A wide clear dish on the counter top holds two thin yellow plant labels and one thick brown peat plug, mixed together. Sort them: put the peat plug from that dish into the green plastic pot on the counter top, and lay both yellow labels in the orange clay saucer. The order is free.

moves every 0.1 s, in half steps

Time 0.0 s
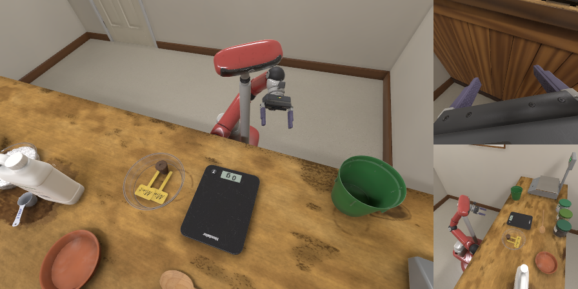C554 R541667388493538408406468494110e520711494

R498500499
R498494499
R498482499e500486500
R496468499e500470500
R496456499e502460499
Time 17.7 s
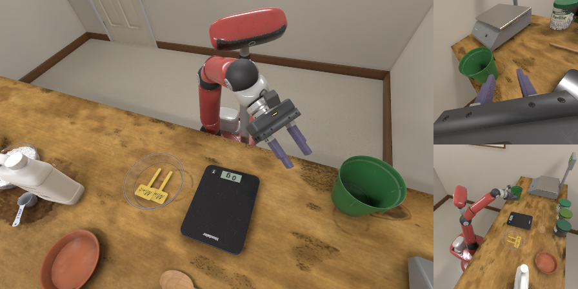C554 R533603309550549429417504444045e476622419

R483500507500504500500
R473504506502506501495
R469506507502508501500
R467504507502508501495
R467502511502508501500
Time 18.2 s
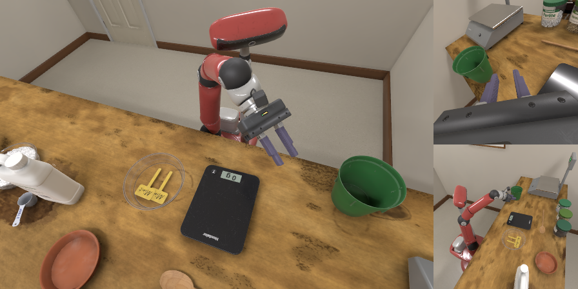C554 R526604310546551427414504449031e476622422

R464504508502508501495
R458506508502510501500
R430514510506518502500
R400520513508526500500e518504539
R387524516508532500500e505504537
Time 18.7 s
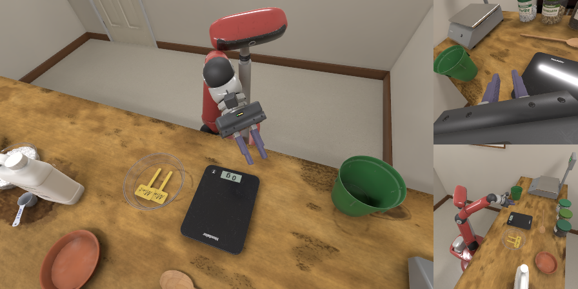C554 R507608313533554423407506465026e481623430

R385526515510534503500e507504531
R387528516511534503500
R387528516511532503500
R385528515510534503500e532510504
R385528515510534503500
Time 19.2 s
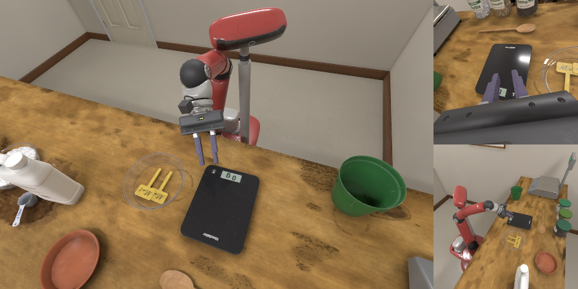C554 R476615317507562422400506496026e486624436

R387528516511534503500
R386528518511532503500e495498496
R386528518510532503500e491496495
R388528518510532503500e495496488
R394526518510532503500e497498482
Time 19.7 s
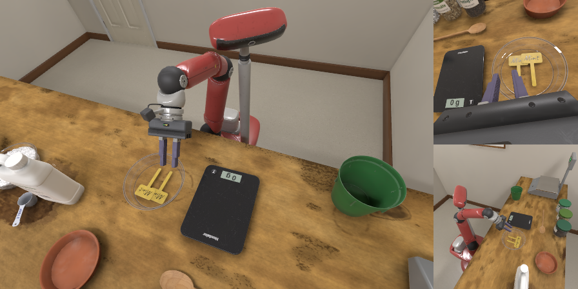C554 R446623322483569430403502526026e486624434

R405522517508528502500e498498480
R428516511506520502500e502498480
R453510509504514501500e503500482
R477506506e503500490
hold
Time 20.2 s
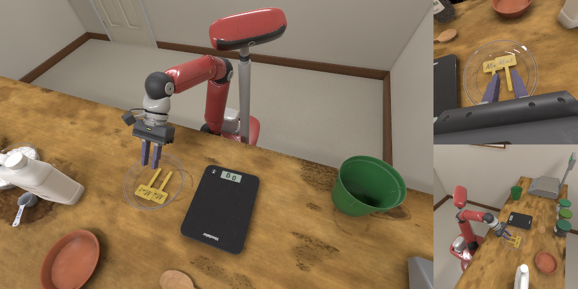C554 R432627324473572436408500539026e486624430

hold
hold
hold
hold
R498498499
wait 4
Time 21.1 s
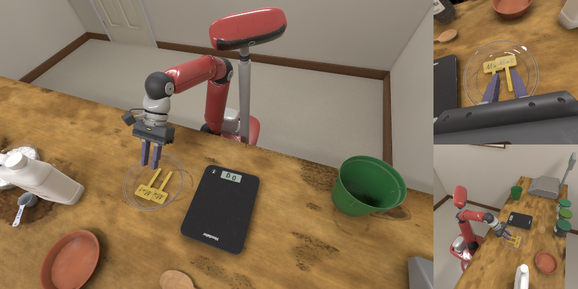C554 R433627324473571436408500539026e486624430

Re514504490
Re527506479
Re532508476
Re531508474
Re530510471
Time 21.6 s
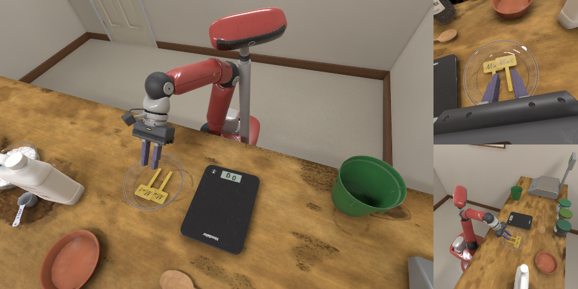C554 R433627324473571436408500539026e492625425

Re530510469
Re531512468
Re529514465
Re530516463
Re529516461
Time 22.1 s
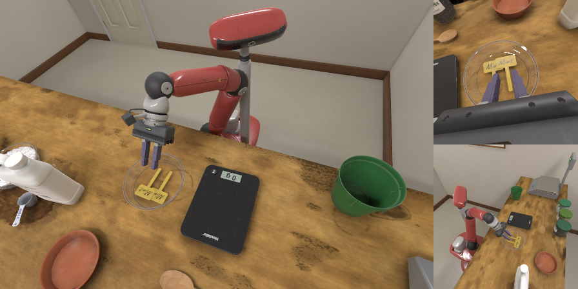C554 R433627324473571436408500539026e500629416

Re527516458
Re524518455
R498502501500500500495e522520456
R498514499e521516473
R497528497
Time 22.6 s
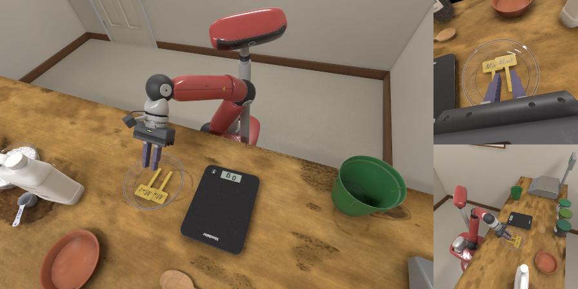C554 R432629324473572436408500539021e506633405

R495538496
R497542495
R497534497498500501500
R498524501
R499518502
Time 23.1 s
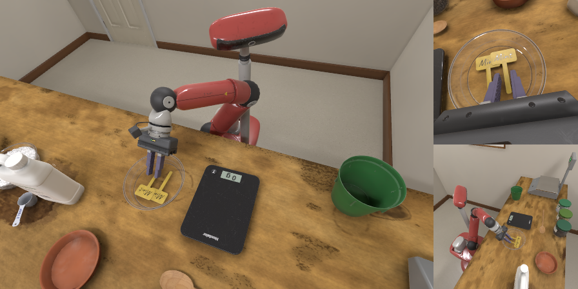C554 R432638323472571435408500539021e511635406

R499514502
R498508501
hold
R498500501500502500495
hold
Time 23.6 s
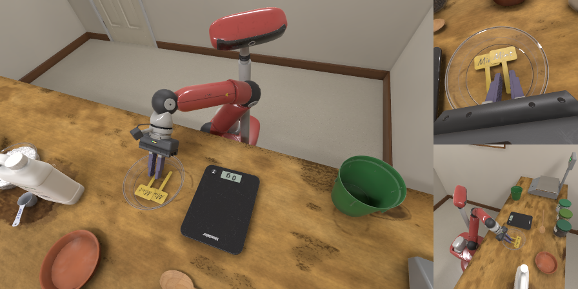C554 R432640323472571435408500540016e512636406

R498500501500500500495
hold
R498500501501500498497
hold
R499500502500500500497
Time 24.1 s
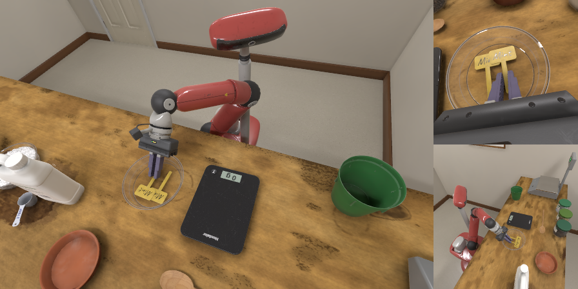C554 R432640323472571435408500540010e511636406

hold
hold
hold
R498486499
R498468499
R496452499
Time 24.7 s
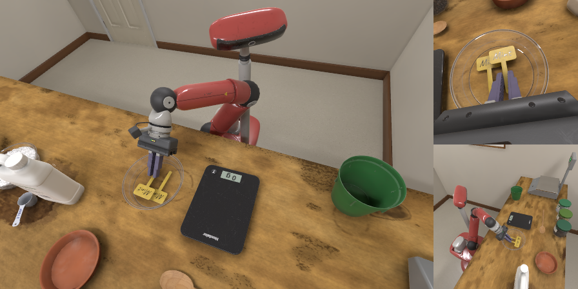C554 R432636322472571435408500540010e510635406

R496442499
R498450499
R498466499e485496489
R498482499
hold
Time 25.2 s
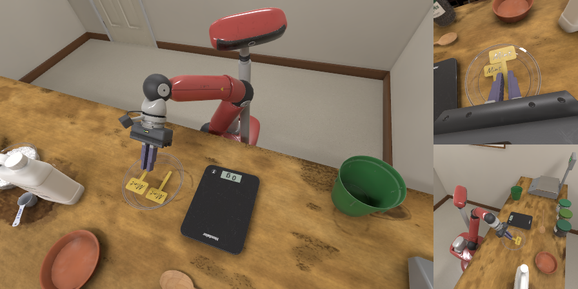C554 R431626322472571435408500540010e504633404

hold
hold
R487496488498500501500
R472494468493500502500
R453492448490500505500
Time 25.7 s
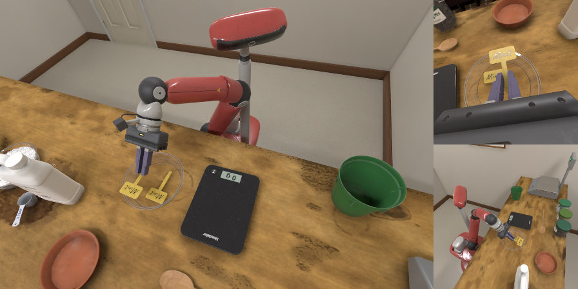C554 R427625317471569433408500540010e502632403

R441492434486500506500
R431494425484500506500
R428496422483500507500
R428500420483500507500
R430502420481502507500
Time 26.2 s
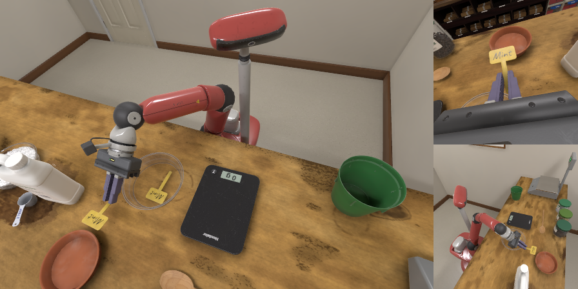C554 R409625295467557424408500540010e487629395

R433502425483502507500
R439504433485500508500
R452504450488500505500
R468502467491500503500
R484498485
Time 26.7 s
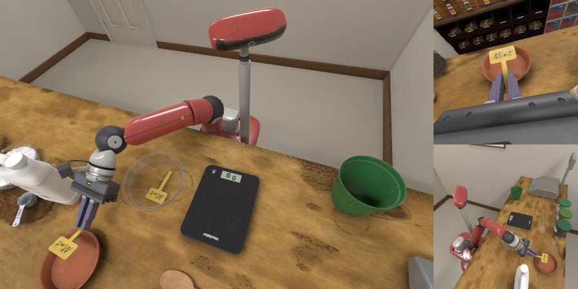C554 R396626281464547419408500540010e476631384

hold
hold
hold
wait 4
Re496496505
Re487488521
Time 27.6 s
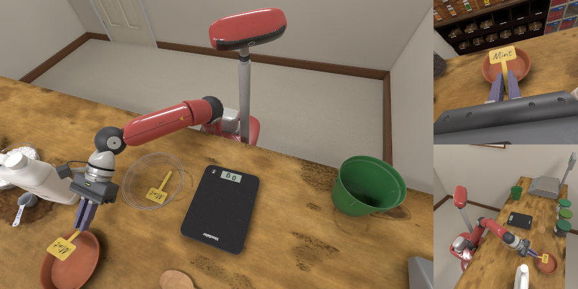C554 R396626281464547419408499540010e476631384

R499498504e477482533
Re473484534
Re472486529
Re473488527
Re473490525
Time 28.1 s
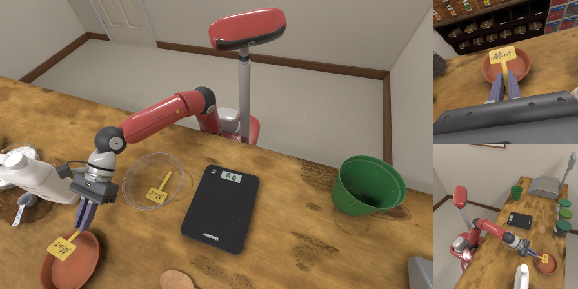C554 R396626281464547419408499540010e469626393

Re475492522
Re478494516
hold
hold
hold
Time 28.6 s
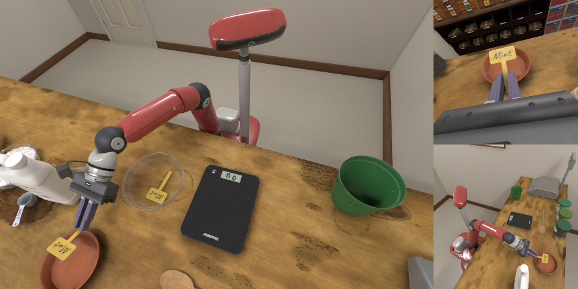C554 R396626281464547419408499540010e464625397

hold
R493502488
R488506471498500499500
R482516455e505524435
R478524454e508530427
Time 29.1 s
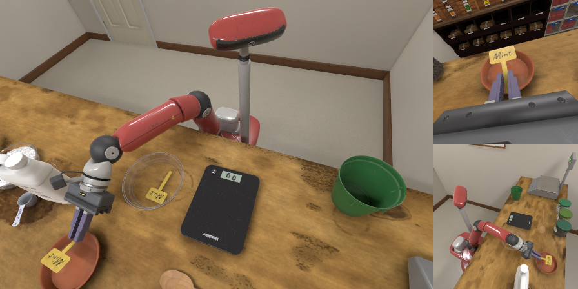C554 R393628274465546419408500540010e465628389

R485532466502500499500e508524446
R491534487502500499500e506512475
R499500502500500500500
hold
R499498502
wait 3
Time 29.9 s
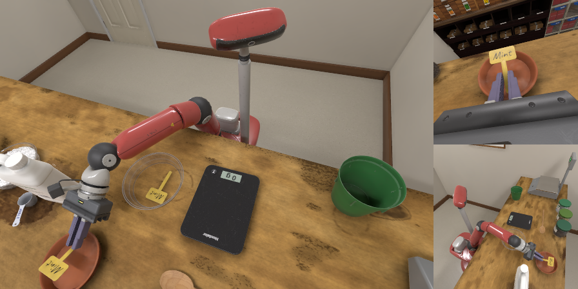C554 R392630271464547419408500540010e465630383

Re493498504
Re486494510
Re483492514
hold
hold
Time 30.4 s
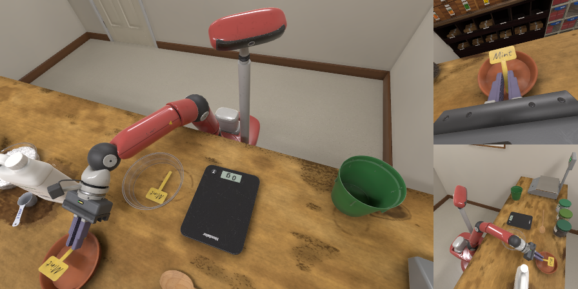C554 R392630271464547419408500540010e463629386

hold
R499508502496500499500
R499516502494498500500
R500518500493498502500
R500516500495500503500
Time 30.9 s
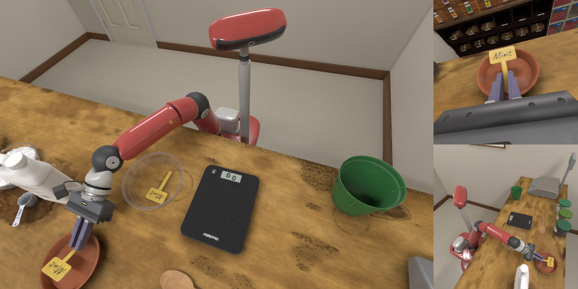C554 R392633271465544417408501539010e463628388

R499510502
hold
hold
hold
R499498502500500500510
hold
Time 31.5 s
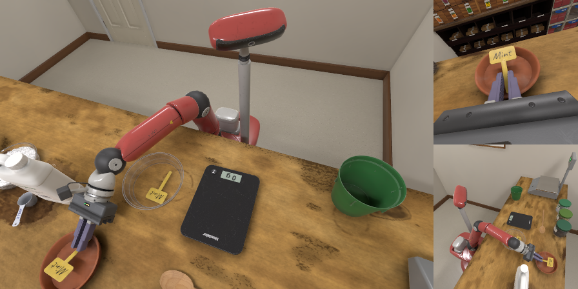C554 R392635271464543417408500539014e464628389

hold
hold
hold
hold
R501482511498500501500e508500500
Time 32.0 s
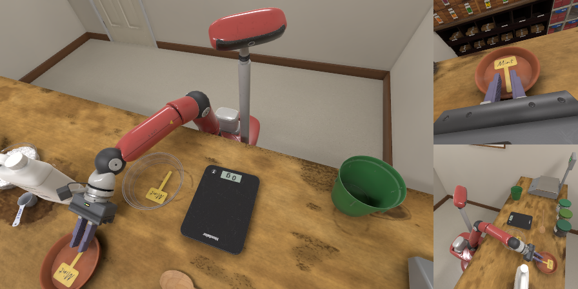C554 R392635271464543417408500539020e464628389

R508464521e517496507
R528458540500502500500e531492522
R546462556505502497500e543490536
R556476563510502495500e540488546
R556488563512504493500e532486552
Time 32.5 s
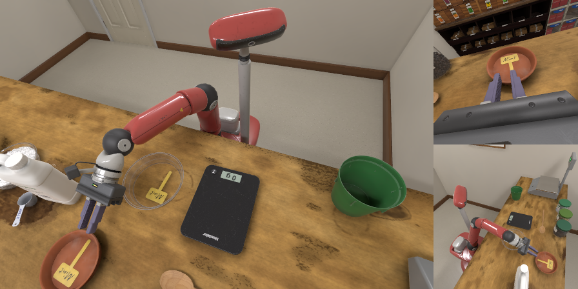C554 R402626282464545418409500540020e472625397

R556498563515504492500e541492544
R559500566517502493500e559502526
R566500570519500493504e578514511
R572498574519500493500e586520507
R577498578519500493500e575518514
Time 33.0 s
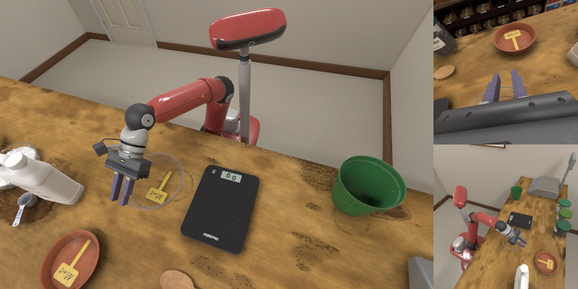C554 R419626299466559427409500542024e489626404

R577502578519498491500e564516524
R575504577519498491500e553514526
R570504571519498491500e546514527
R564504563517496493500
R546504547512496495500
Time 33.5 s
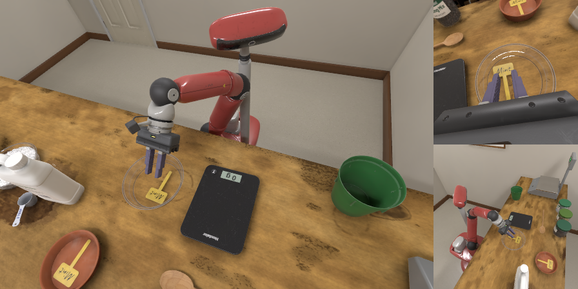C554 R437626317472571436409500540024e503630412

R529502530507498496500e523512501
R512502514505500497500e514510490
hold
hold
hold
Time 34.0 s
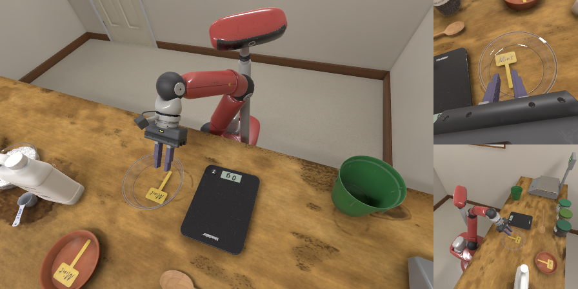C554 R443627322474575439408501539024e506632412

hold
R496514499500500500496
R495530496
R495540494499498502500
R495542494e526514495
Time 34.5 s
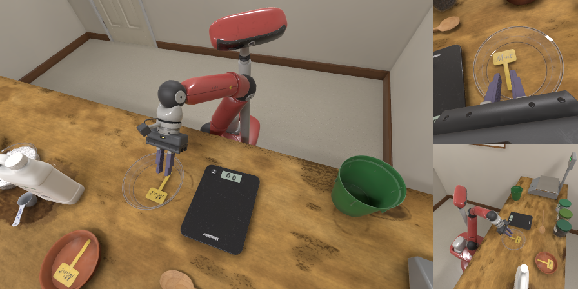C554 R442634321474575439408500538020e508633412

R495534496e527516485
R496524499e521514486
R498518501e514510494
R499514502498500499500
R499508502
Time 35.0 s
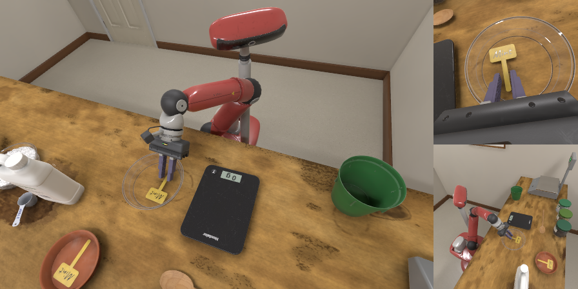C554 R442640320474574438408500539020e512636410

hold
hold
R498502501502500501495
hold
R498502501501500498500
R498502501501500498495
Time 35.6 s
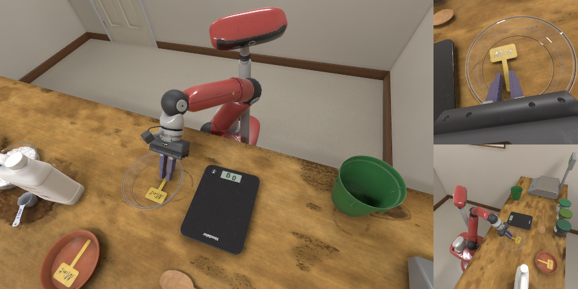C554 R441640321474574438408500539011e513636410

hold
R499502502500500500497
hold
hold
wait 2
R498486499
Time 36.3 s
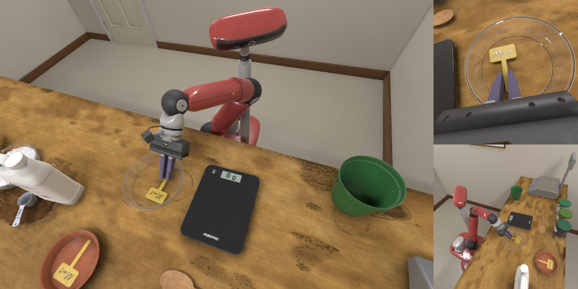C554 R442640321474574438408500539010e513636410

R498470499
R496452499
R497442497
R497450497
R498466499
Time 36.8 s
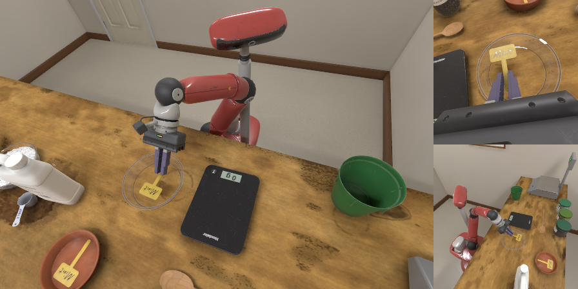C554 R441629320474574438408500539010e506632408

R498482501
hold
R499498502
hold
R496498499
R485498489496500501500
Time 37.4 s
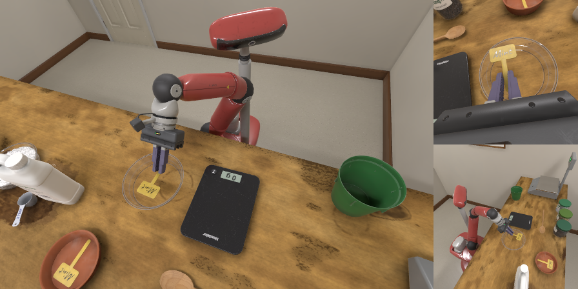C554 R441626319474574438408500539010e505632408

R470494476493500504500
R450492458488498505500
R434490442481498507500
R424492435479498508500
R423496431479498508500e451490475
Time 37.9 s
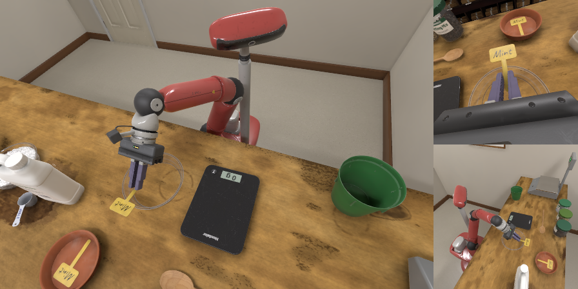C554 R425624305471563428407500537010e495629404

R423498431477498508500e449490474
R422500433477498508500
R420502434476498510500
R420504432478498510500
R427502436479498508500
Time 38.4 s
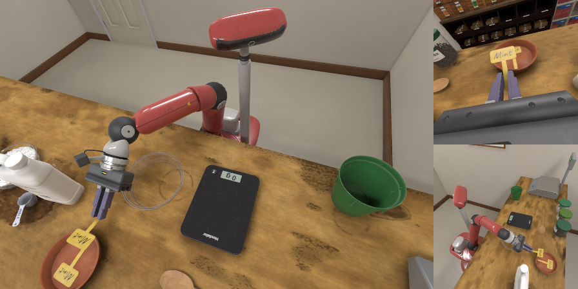C554 R404625286469545416406500535010e480626397

R434502442481500507500
R450502458484500506500
R467502471488498505500
R482498490
hold
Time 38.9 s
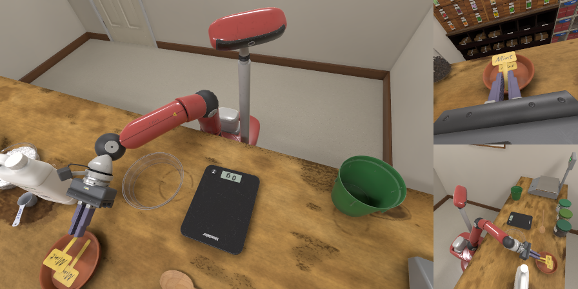C554 R394626277468536412406500534010e472628389

hold
hold
R493504489496498501500
R489512476493496502500
R487526475
R493534483498498501500
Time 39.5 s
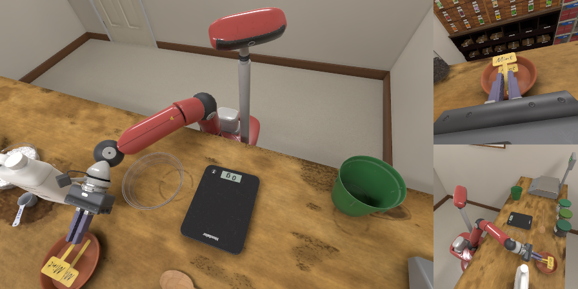C554 R392629273469533411405500532010e470629386

R497530491
R497520497500498500500
R498510501502500499500
hold
R501498502
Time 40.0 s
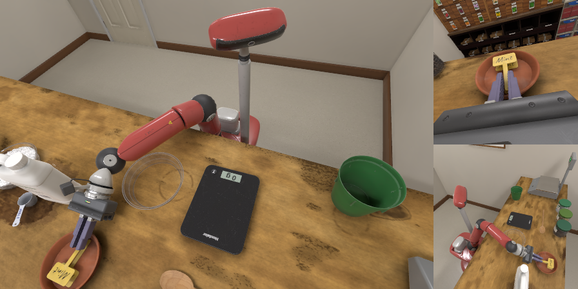C554 R392634271470533411405500532010e470630385

hold
R499498504500500500510
hold
hold
hold
